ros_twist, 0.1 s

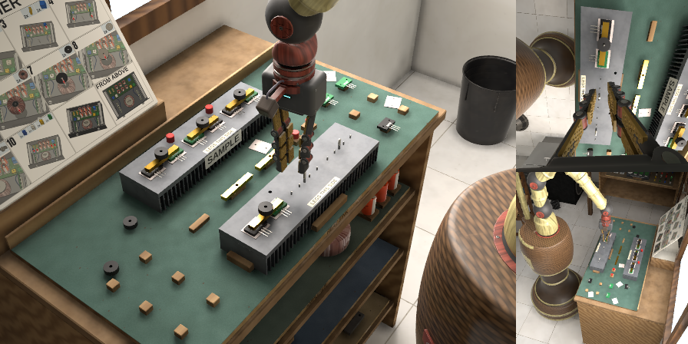R 320 -324 134, -2 -1 -100, 69 -72 -1, 22. Base. Camera 616 502 890, -20 -72 -67, -96 28 -2

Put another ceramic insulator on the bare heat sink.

twist: {linear: {x: -0.131, y: -0.106, z: -0.002}, angular: {x: -0.08, y: 0.02, z: 1.54}}
gripper: {position: 0.007}
cmd_vel: {linear: {x: 0.000, y: 0.000}, angular: {z: 0.00}}
